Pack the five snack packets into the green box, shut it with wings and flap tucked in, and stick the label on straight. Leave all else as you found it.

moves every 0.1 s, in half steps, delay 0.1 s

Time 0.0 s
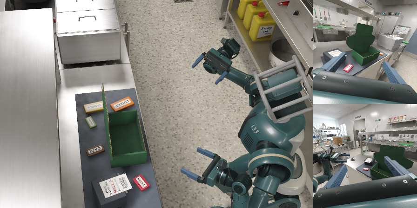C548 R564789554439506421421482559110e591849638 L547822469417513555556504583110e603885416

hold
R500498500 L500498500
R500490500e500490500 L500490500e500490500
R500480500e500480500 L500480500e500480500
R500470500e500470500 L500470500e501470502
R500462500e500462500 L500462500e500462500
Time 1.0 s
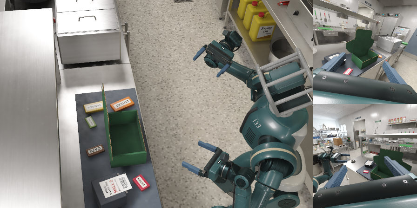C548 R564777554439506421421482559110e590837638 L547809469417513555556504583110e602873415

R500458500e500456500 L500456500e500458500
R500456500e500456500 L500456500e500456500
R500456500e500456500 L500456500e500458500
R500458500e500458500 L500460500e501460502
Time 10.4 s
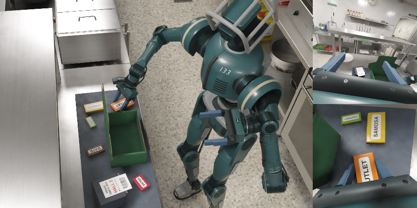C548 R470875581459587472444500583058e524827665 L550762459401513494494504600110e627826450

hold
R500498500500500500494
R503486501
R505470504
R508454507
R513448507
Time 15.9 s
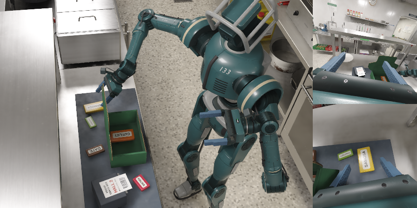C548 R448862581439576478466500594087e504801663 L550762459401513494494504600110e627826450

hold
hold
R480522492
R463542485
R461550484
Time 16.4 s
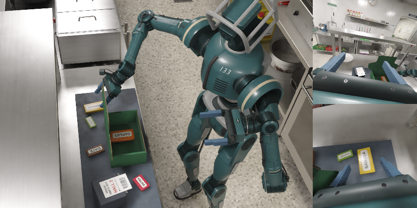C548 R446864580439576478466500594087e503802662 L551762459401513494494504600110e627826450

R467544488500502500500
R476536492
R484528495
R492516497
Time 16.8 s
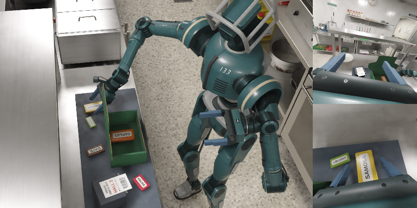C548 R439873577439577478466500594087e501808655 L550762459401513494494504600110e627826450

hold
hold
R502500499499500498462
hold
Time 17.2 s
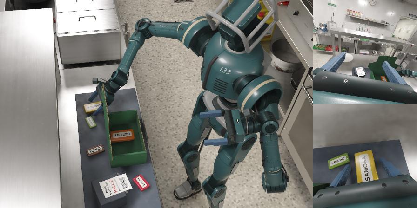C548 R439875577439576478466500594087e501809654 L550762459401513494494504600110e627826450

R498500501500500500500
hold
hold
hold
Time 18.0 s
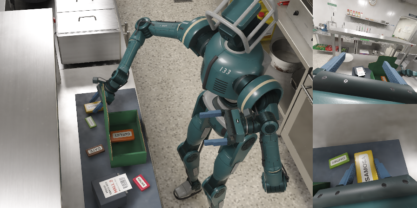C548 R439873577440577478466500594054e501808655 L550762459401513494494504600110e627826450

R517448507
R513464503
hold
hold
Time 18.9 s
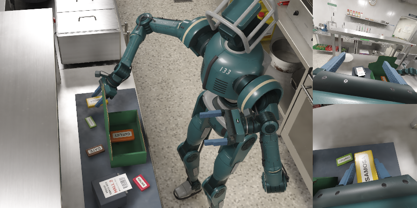C548 R443864578440577478466500594054e502804659 L550762459401513494494504600110e627826450

R579450518497466504500
R581454508499464503500
R579454482499462503500
R578454456498462501500
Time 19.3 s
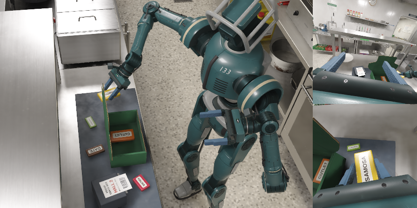C548 R459854581445575463444500583054e509795670 L550762459401513494494504600110e627826450

R576454432499462498500
R569456420499464498500e474506475
R562460410500464500500e461518459
R556466407502464499500e453524448
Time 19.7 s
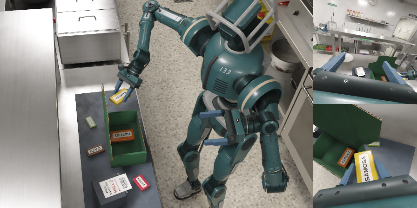C548 R474845567456574449424500565054e508793670 L550762459401513494494504600110e627826450

R549474403501464497500e450532433
R541482405501462497500e453528430
R532492409502462499500e457524430
R523502417502462499500
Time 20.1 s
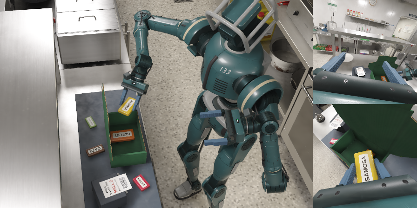C548 R484840547472576441409500542054e498799657 L550762459401513494494504600110e627826450

R513516424502462499500
R505526430502464499500
R500538435502464499500
R495552437502462499500
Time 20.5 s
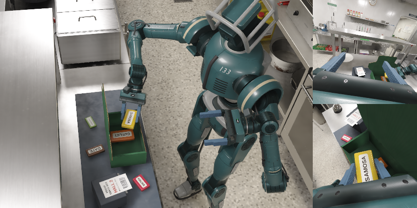C548 R487844531490577437401500516054e492803642 L550762459401513494494504600110e627826450

R491568442500464500500
R491582446500466500500
R493584454500472500500
R494580465498478501500
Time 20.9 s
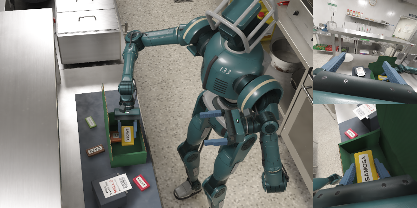C548 R485859518507578437400501490054e490809629 L550762459401513494494504600110e627826450

R496566475498486501500
R497550486498492501500
R499534489498496501500
R499528494498496501514
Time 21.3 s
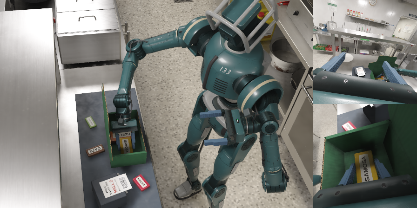C548 R484871513512577437402500481055e491815621 L551762459401513494494504600110e627826450

R500520496
hold
hold
R501500502
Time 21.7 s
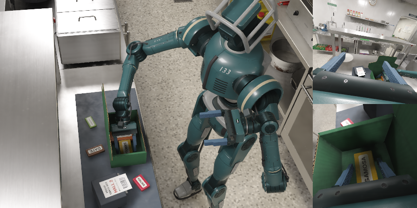C548 R484874512513577437402500480068e492817620 L550762459401513494494504600110e627826450

hold
hold
hold
R497472508502504499500e490480512
R497444517502508499500
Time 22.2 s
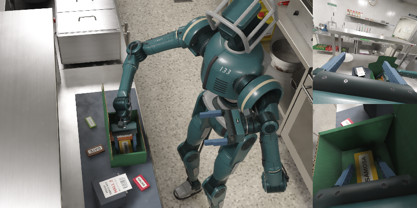C548 R484874513513577437402500480068e492817620 L550762459401513494494504600110e627826450

R497420533503512501500
R499412547500512500500
R500410561496510500500
R501420573493506499500
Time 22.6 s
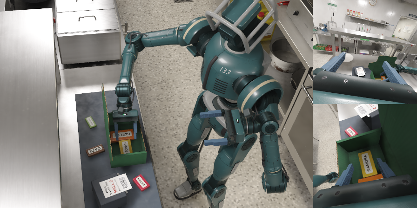C548 R484857521507577436401500488068e489809628 L550762459401513494494504600110e627826450

R501432585490504498500
R497448596487502497500
R489472602483500497500
R480494602483498497500
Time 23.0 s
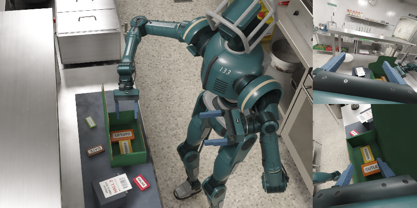C548 R483844539506571430400500491068e494802649 L550762459401513494494504600110e627826450

R467516598485498497500
R456530590486498498500
R445544582488498499500
R439550574490498498500
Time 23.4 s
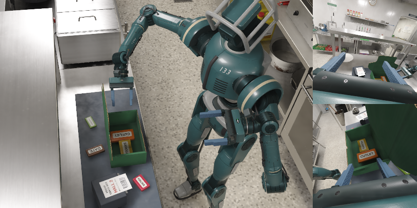C548 R476848560508563423400500490068e505797666 L550762459401513494494504600110e627826450

R430552565491496500500
R422548553494494501500
R409536537496490500500e472534458
R401524521498486501500
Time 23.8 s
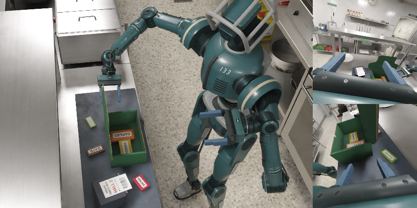C548 R460858572511559420401500487068e507800666 L551762459401513494494504600110e627826450

R399508500503484501500
R404496484505482502500
R420498471508482503500
R440510466513484503500
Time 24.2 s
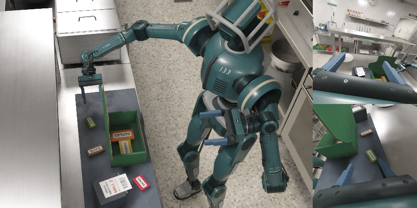C548 R439859572520560422403500475068e496808649 L550762459401513494494504600110e627826450

R464512473511490504500
R485506488
hold
hold
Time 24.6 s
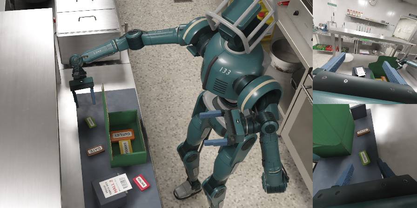C548 R433861568524564427405500468068e489808631 L550762459401513494494504600110e627826450

R511522472
R522544442
R526554433
R520548443
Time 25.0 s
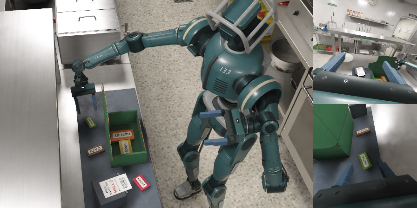C548 R436867560524564427405500469068e490810629 L550762459401513494494504600110e627826450

R515542459
R511532472
R505520488
hold
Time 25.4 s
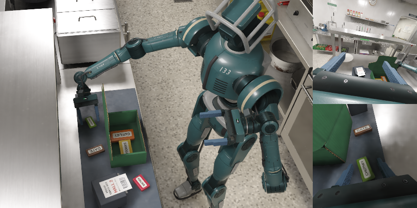C548 R439875552524564427405500469068e491815623 L550762459401513494494504600110e627826450

hold
R500502500502500499460
hold
R500502500500500500500
hold
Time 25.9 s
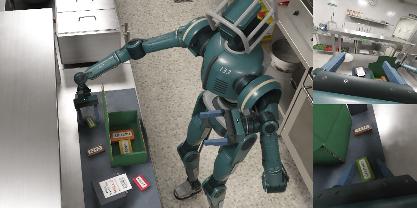C548 R439875552524564427405500469059e491815622 L551762459401513494494504600110e627826450

hold
hold
hold
hold
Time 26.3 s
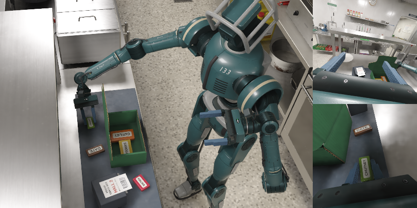C548 R439875552524564427405500469034e491815622 L551762459401513494494504600110e627826450

R499500503
R497488508
R495472516
R491454522
R492448524
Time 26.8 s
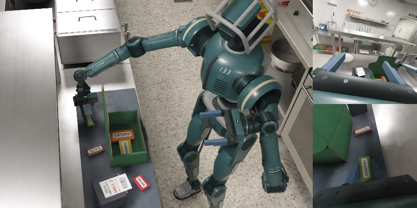C548 R439871554524564427405500469034e491814624 L550762459401513494494504600110e627826450

R495464516
R497486508
R500498500
hold
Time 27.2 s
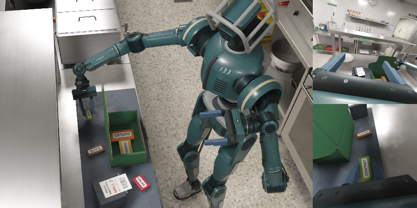C548 R438865557524564427405500469034e490811629 L550762459401513494494504600110e627826450

R504496503
R520484521503504501500
R541468540503508501500
R566466554
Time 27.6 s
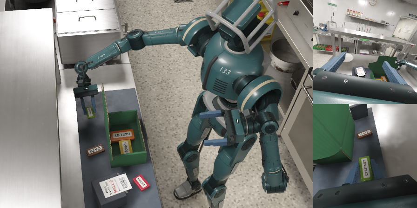C548 R440863560522565427404500471034e491810633 L550762459401513494494504600110e627826450

R583472557500498500500e540464605
R591472546502494499500
R593462529
R589448502499500498500
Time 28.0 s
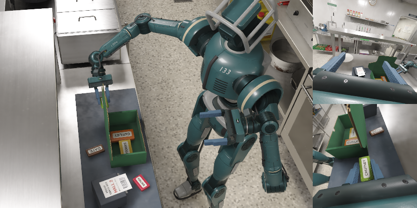C548 R457857570522566428404500471034e499803656 L550762459401513494494504600110e627826450

R579436478497504499500
R566434453499506498500
R556438433500508500500
R548452417500510500500
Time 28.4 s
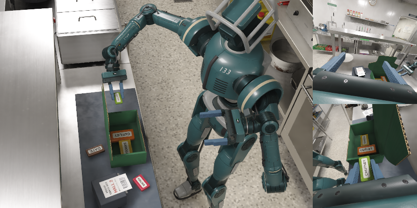C548 R473844564520566427403500474034e505796666 L551762459401513494494504600110e627826450

R541470408500510500500
R533494402502508499500
R527514399503506501500
R522534401503504501500e458528422
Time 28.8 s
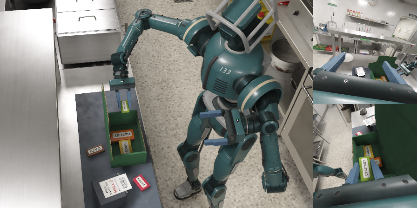C548 R482839545515566427402500480034e499798658 L550762459401513494494504600110e627826450

R517548406
R510562414
R506574423
R500580437
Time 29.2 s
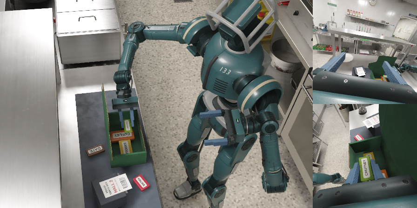C548 R485850525514567427402500481034e492805641 L550762459401513494494504600110e627826450

R497578450497500499500
R494568467496500500500
R495556480496498500500
R495540489
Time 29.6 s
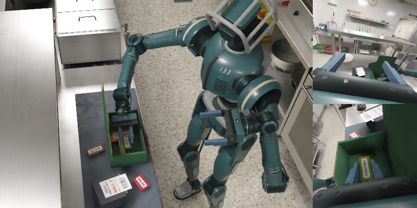C548 R485865515515566426402500480034e492814629 L550762459401513494494504600110e627826450

R496528493497500499515
R496516497
hold
R498502501
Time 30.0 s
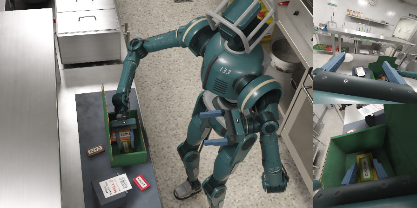C548 R484870514515564425402500480049e493818627 L550762459401513494494504600110e627826450

hold
hold
R500500500
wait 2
R501476511 L482542491501512488500
R504448525500502500500 L465586484501522479500
R504428543500506500500 L458608483501528475500
